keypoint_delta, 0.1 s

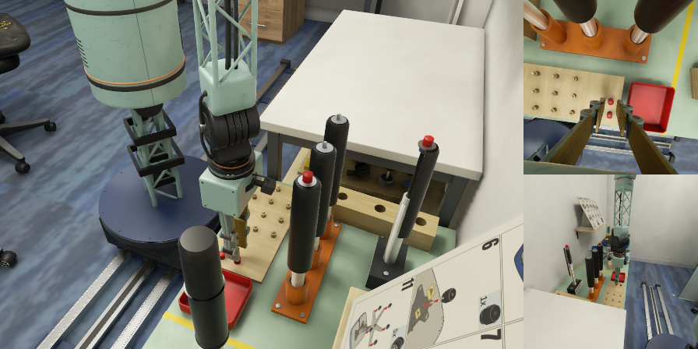R -58 727 597, 0 100 1, -39 1 -92, 29. Base. Camera 799, 0 65 76, 100 0 0

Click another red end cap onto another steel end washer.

R499513501502499498502499498 B500500500
